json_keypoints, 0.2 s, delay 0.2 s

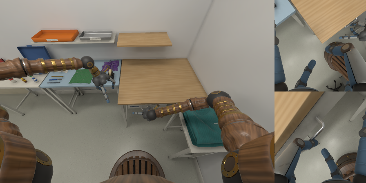R 570 -109 703, 47 -1 -88, -88 1 -47, 22, tips 0 -23 181, 146 0 158, 0 19 179, -146 0 157. L 662 245 988, 4 -25 -97, 19 -95 26, 50, tips 0 35 179, 146 0 157, -1 -35 179, -146 0 157. Base. Head 0 52. Camera 112 1 1658, 61 0 -79, 0 -100 0
{"right": {"points": [513.0, -108.5, 809.1, 588.4, -109.5, 713.3, 551.2, -109.2, 693.4], "thumb": [0.0, -23.3, 180.8], "index": [146.0, 0.0, 157.6], "middle": [-0.4, 18.5, 178.6], "ring": [-146.2, 0.0, 157.4]}, "left": {"points": [657.0, 275.1, 1103.7, 669.1, 211.3, 996.9, 655.5, 277.7, 978.8], "thumb": [0.0, 35.0, 179.0], "index": [146.3, -0.1, 157.1], "middle": [-0.6, -34.8, 179.3], "ring": [-146.2, 0.0, 157.4]}, "base": [0.0, 0.0, 0.000], "head": [-0.001, 0.909]}

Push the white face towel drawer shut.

{"right": {"points": [486.1, -110.0, 812.3, 564.7, -111.1, 718.2, 521.0, -110.8, 694.8], "thumb": [0.0, -25.5, 180.4], "index": [145.9, 0.0, 157.7], "middle": [-0.4, 21.4, 178.5], "ring": [-146.3, 0.0, 157.7]}, "left": {"points": [656.7, 275.0, 1104.0, 668.8, 211.1, 997.2, 655.2, 277.7, 978.9], "index": [146.6, -0.1, 156.8], "middle": [-0.7, -35.4, 179.5], "ring": [-146.2, 0.0, 157.6]}, "head": [0.000, 0.909]}
